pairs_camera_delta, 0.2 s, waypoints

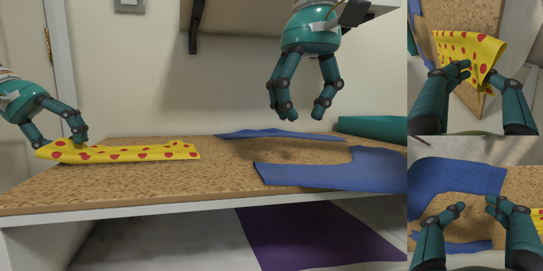R 165 -41 301, 0 98 19, -99 3 -17, 36, tips 0 -27 146, 12 26 146, -12 26 147. L -274 14 379, 68 69 24, -72 70 2, 13, tips 0 15 146, 12 -15 147, -12 -15 147. Base. Camera 898, 0 -98 -19

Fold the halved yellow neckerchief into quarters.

R: grip=+1 thumb thumb_x=+0 thumb_y=+0 thumb_z=+0 index index_x=+0 index_y=+0 index_z=+0 middle middle_x=+0 middle_y=+0 middle_z=+0 | L: position x=-3 y=+2 z=+0 grip=-9 thumb thumb_x=+0 thumb_y=-5 thumb_z=+0 index index_x=+0 index_y=+6 index_z=+0 middle middle_x=+0 middle_y=+6 middle_z=+0 | base forward=+0 left=+0 turn_left=+0.0
